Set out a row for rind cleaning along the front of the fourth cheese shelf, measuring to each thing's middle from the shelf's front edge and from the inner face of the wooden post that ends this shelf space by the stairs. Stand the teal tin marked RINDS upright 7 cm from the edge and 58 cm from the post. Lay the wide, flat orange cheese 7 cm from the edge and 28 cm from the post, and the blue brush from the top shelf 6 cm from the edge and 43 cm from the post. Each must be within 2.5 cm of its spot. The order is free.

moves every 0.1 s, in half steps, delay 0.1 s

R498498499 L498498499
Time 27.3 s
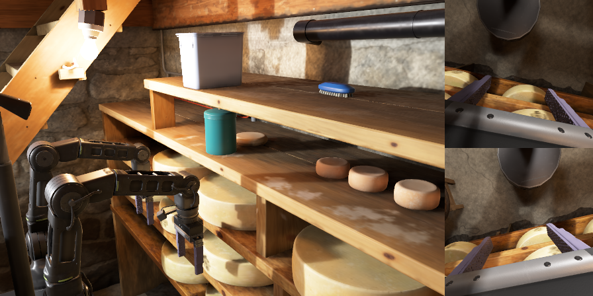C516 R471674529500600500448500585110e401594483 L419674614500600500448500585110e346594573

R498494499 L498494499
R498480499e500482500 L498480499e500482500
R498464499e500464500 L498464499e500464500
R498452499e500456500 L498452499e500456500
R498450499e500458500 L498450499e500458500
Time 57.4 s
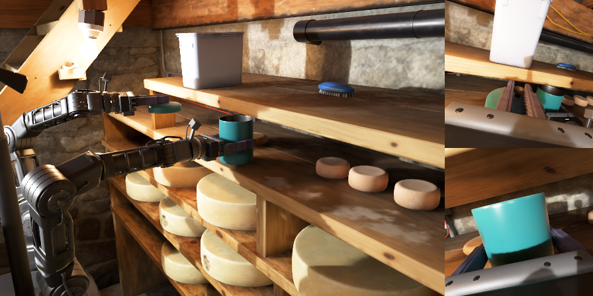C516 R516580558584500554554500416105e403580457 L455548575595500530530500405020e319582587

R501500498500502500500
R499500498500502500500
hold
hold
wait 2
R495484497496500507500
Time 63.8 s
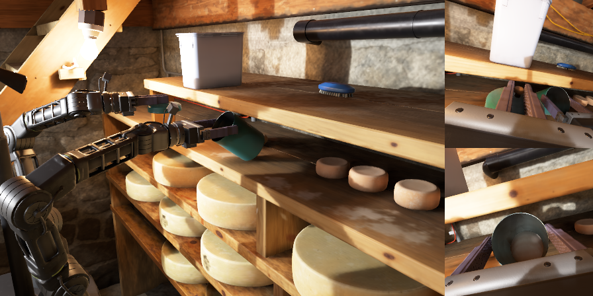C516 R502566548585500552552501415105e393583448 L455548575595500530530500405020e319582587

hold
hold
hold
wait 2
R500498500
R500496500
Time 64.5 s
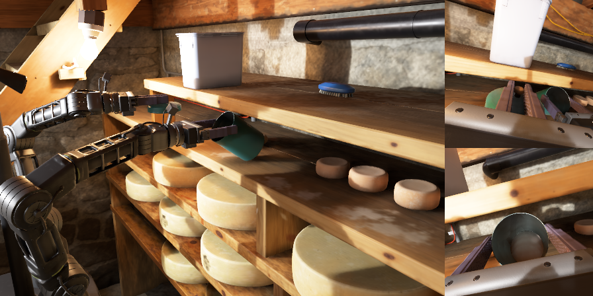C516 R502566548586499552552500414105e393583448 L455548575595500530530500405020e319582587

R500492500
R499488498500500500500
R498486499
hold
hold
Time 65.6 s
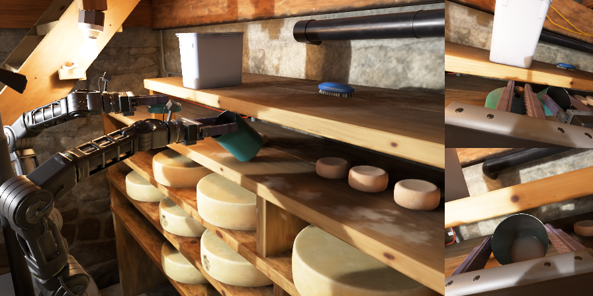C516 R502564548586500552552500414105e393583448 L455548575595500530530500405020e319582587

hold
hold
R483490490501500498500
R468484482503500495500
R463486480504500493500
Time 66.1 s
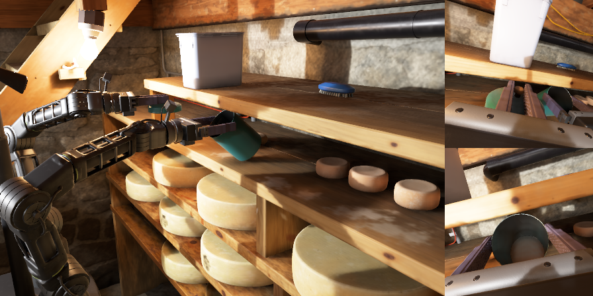C516 R499563546586498552552500414105e391584446 L455548575595500530530500405020e319582587

R468492482504500493500
R481496491
hold
hold
hold
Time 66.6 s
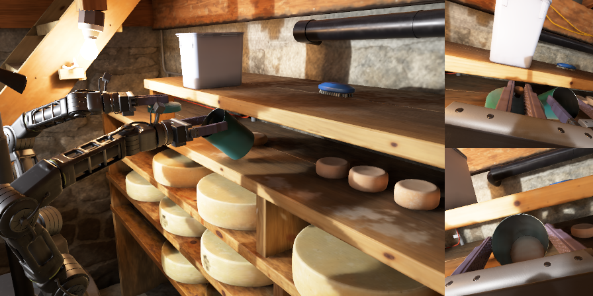C516 R495562544585495552552500414105e387585443 L455548575595500530530500405020e319582587

R498504499
R495510497
R494510495
R493510496
R490508495
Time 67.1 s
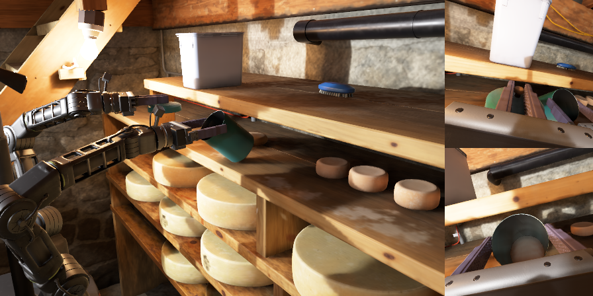C516 R494565543585495552552500414105e386586442 L455548575595500530530500405020e319582587

R487504491
R485504492
R483504492
R486502494
R491500496
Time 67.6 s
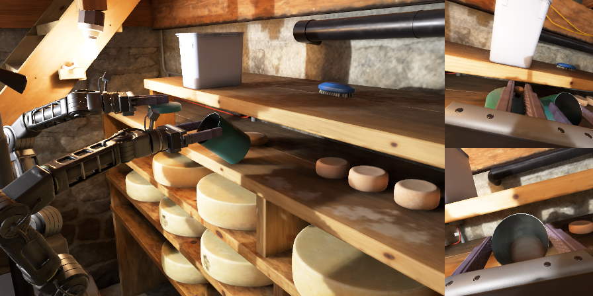C516 R491566541585494552552500414105e384587440 L455548575595500530530500405020e319582587

R495494497
R495488497
R495484497
R495482497
hold
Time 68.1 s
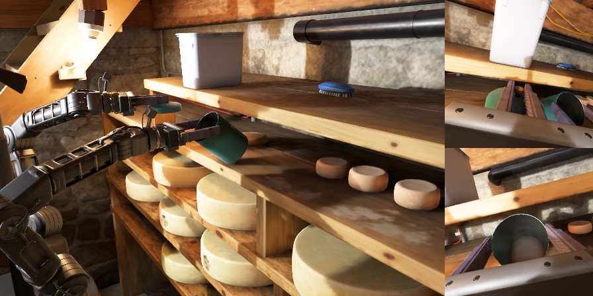C516 R490564541585495552552500414105e383588439 L455548575595500530530500405020e319582587

hold
hold
hold
R468494482501500498500
R437490462e466536456
R416488449503500495500
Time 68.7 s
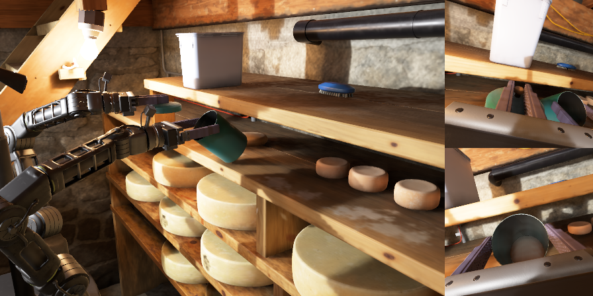C516 R485563538585494552552500414105e379592435 L455549575595500530530500405020e319582587

R413484446503500495500
R423462443504502493500
R442436444504506493500
R473414452505510490500
R501398462507512488500
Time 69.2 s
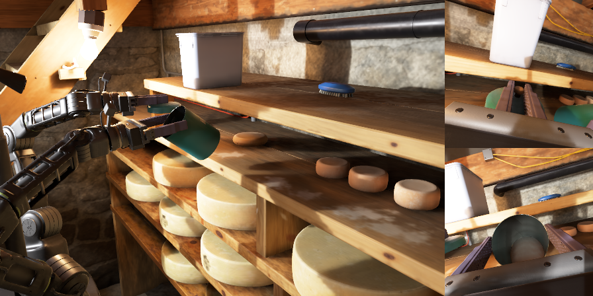C516 R467555524586489549550500413104e373602425 L454548575595500530530500405020e319582587

R518392468507512488500
R523390470507512488500
R523390470506512486500
R522394469506514486500
R521402471504512486500
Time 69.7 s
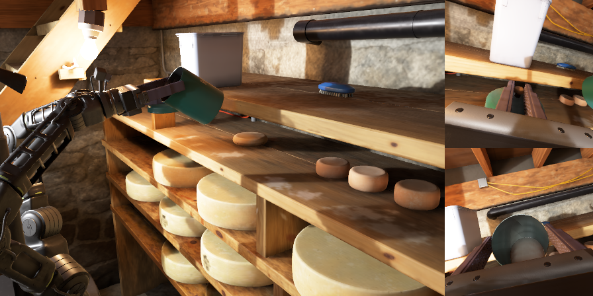C516 R472523513590477537538500408104e378593434 L455548575595500530530500405020e319582587

R518412476505510488500
R513432480504508491500
R506454486502506493500
R502476493
hold
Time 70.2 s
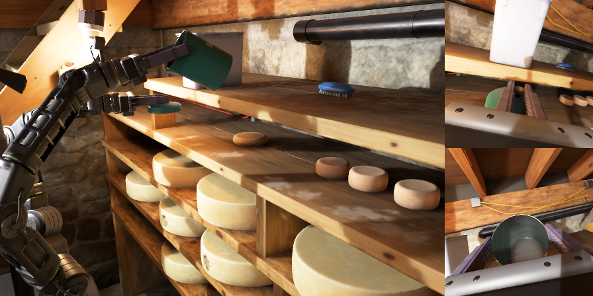C516 R476505508591469529531500405104e383588440 L455548575595500530530500405020e319582587

R499498502
hold
hold
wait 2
R499500502
hold
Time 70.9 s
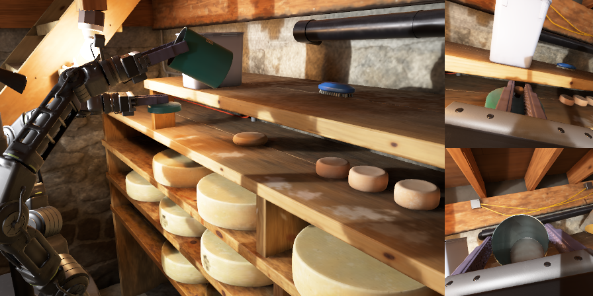C516 R476505508591469529531500405104e383588440 L455548575595500530530500405020e319582587

hold
hold
R526496511
R552494522
R569494530501500498500
R575494528501498496500
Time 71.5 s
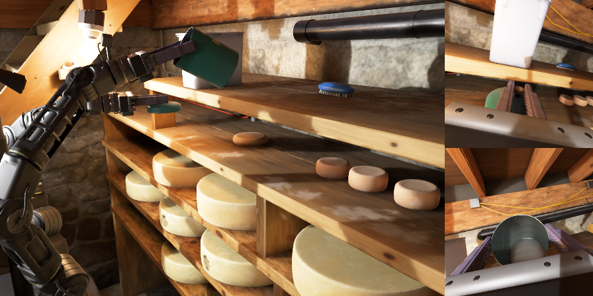C516 R483505511590469530531500405104e387585444 L455548575595500530530500405020e319582587

R575494528
R573494529
R574494531
R574492531
R573492529
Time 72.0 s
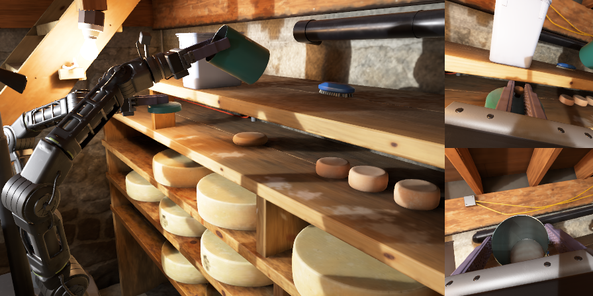C516 R505504520590468530532500405104e400580455 L455548575595500530530500405020e319582587

R573494529501498498500
R573494529
R573492529
R569494528501500496500
R564496525502500493500
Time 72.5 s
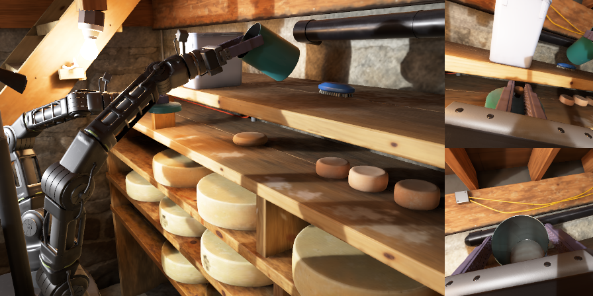C516 R526503528589468531533500406104e415580470 L455548575595500530530500405020e319582587

R558498521502500491500
R553500518502500491500
R546502516504500491500
R542504515504500491500
R539502514504500491500
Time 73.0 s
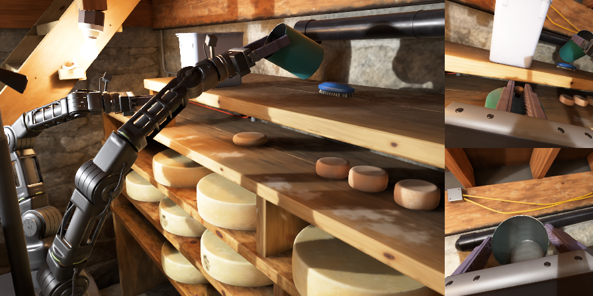C516 R540504534587462531533500406104e425584479 L455549575595500530530500405020e319582587

R537502512504500491500
R532502511504500491500
R526502509504500493500
R519500507503500495500
R512500505
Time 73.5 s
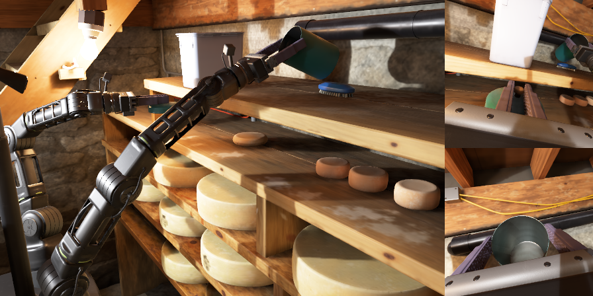C516 R551506538584455530534500406104e435590488 L455549575595500530530500405020e319582587

R511500503
R509498504501500496500
R507498502
hold
hold
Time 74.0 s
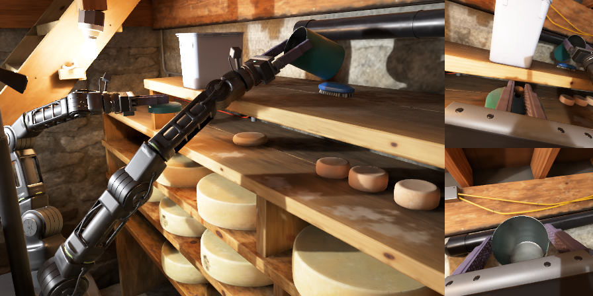C516 R554506539583453530534500406104e439594492 L455548575595500530530500405020e319582587

hold
R498500501500500500500
R498502501499500502500
R499502502
R496500501500500500500
R494502500501500502500
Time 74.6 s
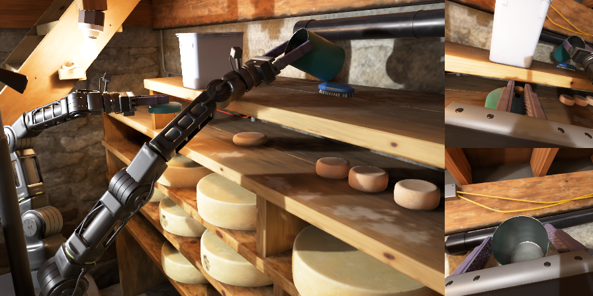C516 R555507539584455530534500406104e440594492 L455549575595500530530500405020e319582587

R495504497499500504500
R493504496499500504500
R493508496499500504500
R493510496497500505500
R493508498498500507500
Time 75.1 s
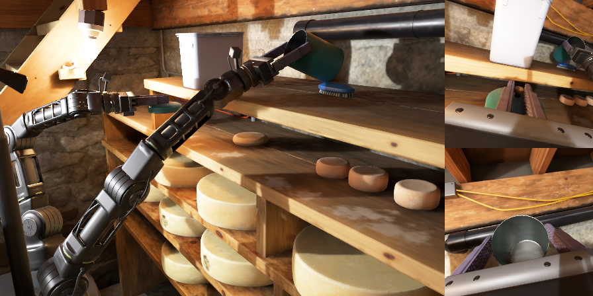C516 R554509539585457530534500406104e437591489 L455548575595500530530500405020e319582587

R495506497498500507500
R493504498497500505500
R493504498
R495504497499502502500
hold
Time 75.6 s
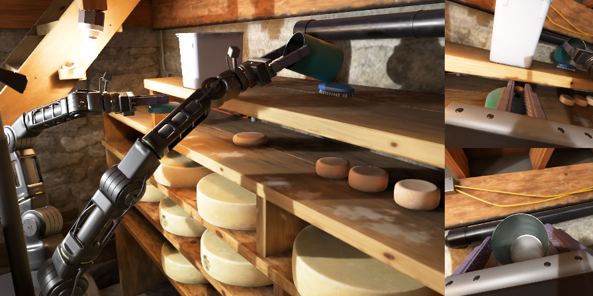C516 R553510538587461531534500406104e435590487 L455549575595500530530500405020e319582587

hold
hold
R498498499
R502498499
R504498501
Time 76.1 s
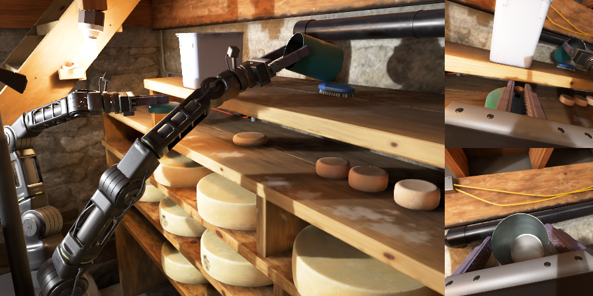C516 R553511538587462531533500406104e435590487 L455549575595500530530500405020e319582587

R507500502501500502500
R507500502
R507502502
R504504501
hold
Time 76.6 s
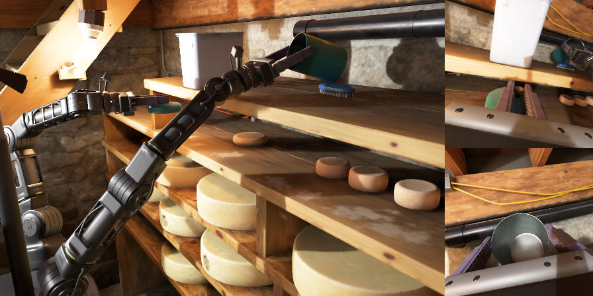C516 R556512540587463531534500406104e440594492 L455549575595500530530500405020e319582587

hold
R493494496
hold
hold
R496498499500500500500
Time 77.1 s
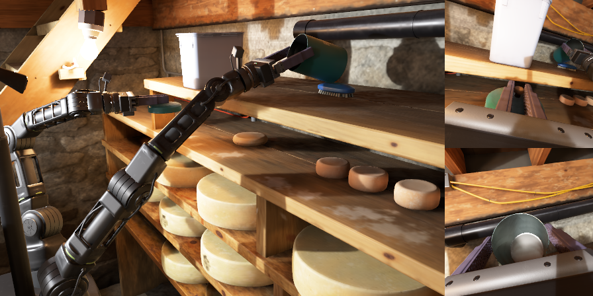C516 R556512539588463531533500406104e439593492 L455548575595500530530500405020e319582587

R494500500
R489500497498500501500
R484498494499500502500
R481496491
R479496492499500502500
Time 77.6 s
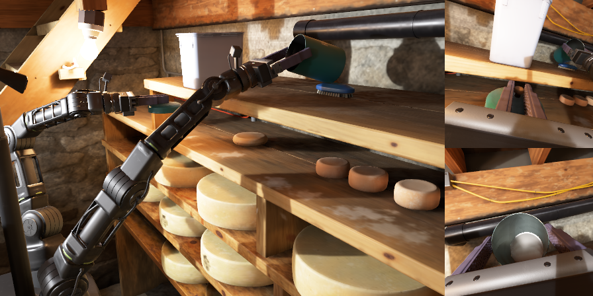C516 R554512538588465531533500406104e436590488 L455548575595500530530500405020e319582587

R476496490499500502500
R478496488
R480496489
R485496492501500502500
hold
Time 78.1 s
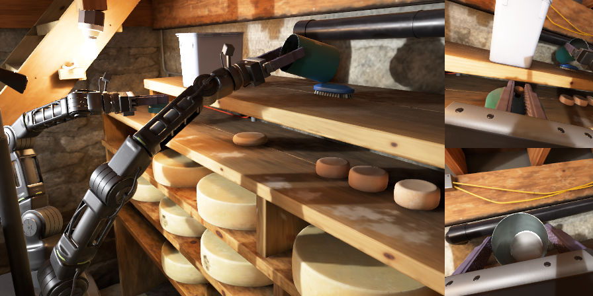C516 R549512536589467532533500406104e431587482 L455548575595500530530500405020e319582587

R496498499
R498498499499500498500
hold
hold
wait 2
R493496498
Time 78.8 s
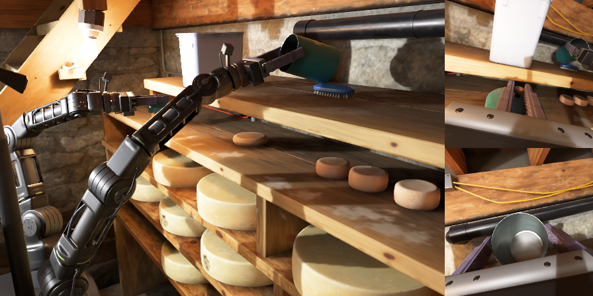C516 R549512536589467532534500406104e431586482 L455549575595500530530500405020e319582587

R493494498
hold
hold
hold
R503494497501500498500
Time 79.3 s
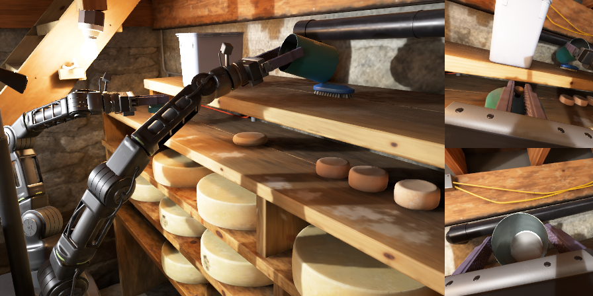C516 R549511536589467532534500406104e430586482 L455549575595500530530500405020e319582587

R510492493503502495500
R518490491502504493500
R522490489502504491500
R524490489504504491500
R522492489504504491500
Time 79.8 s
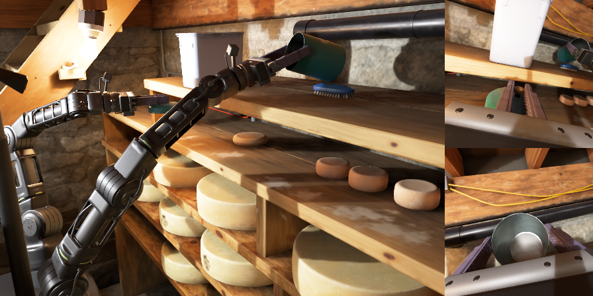C516 R555510533588462529531500405104e436590486 L455549575595500530530500405020e319582587

R515494494502502493500
R508496493
R503496495
R499494498501502498500
R496496499
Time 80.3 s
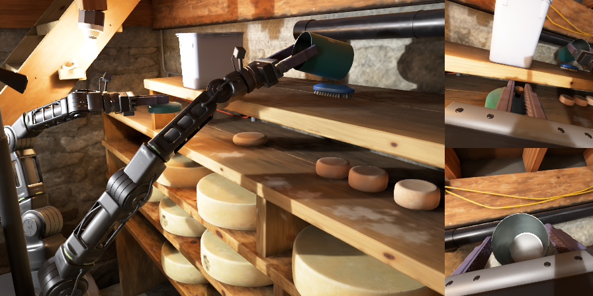C516 R558510532587460527530500405104e439593489 L455548575595500530530500405020e319582587

R494498500499500498500
R489496497
R484496494500500500500
R477496492499500502500
R470494490499500504500
